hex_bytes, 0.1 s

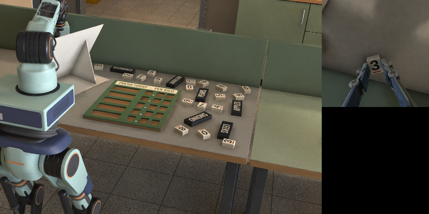R -475 819 2157, -7 98 17, -93 0 -36, 31. Base. Camera 850, 3 45 89, 100 -6 0

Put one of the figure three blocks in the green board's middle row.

7F07FF785800800800FFF800800800
